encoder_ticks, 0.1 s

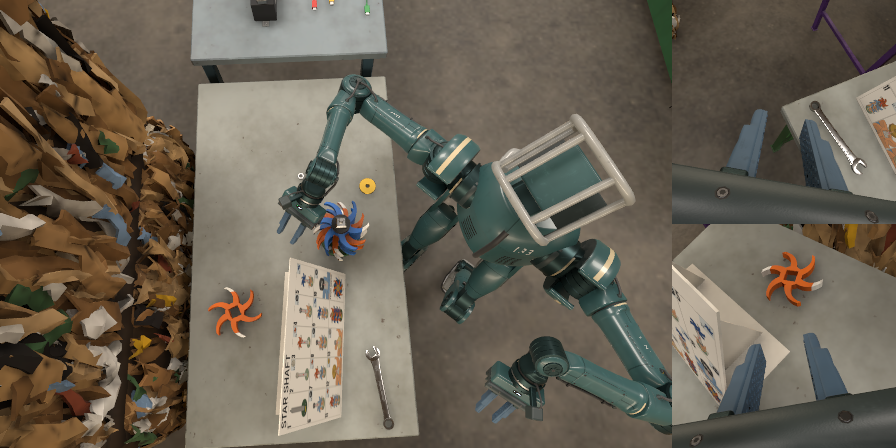R joints 98 92 -78 119 -99 67 26, 465 -409 251, 71 5 -71, 7 -100 0, 35. L joints 122 56 -90 125 -104 92 77, 462 225 317, 70 13 -71, 18 -98 0, 31. Torso joints 282. Base. Camera 579 -146 1332, -20 -17 -97, -67 74 1
3164,3091,1163,3404,919,2807,2346,35,3439,2680,1022,3471,863,3099,2927,31,282,0,0,2048

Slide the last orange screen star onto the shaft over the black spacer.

3104,3075,1120,3326,928,2696,2251,35,3438,2680,1021,3470,862,3099,2927,31,282,0,0,2048
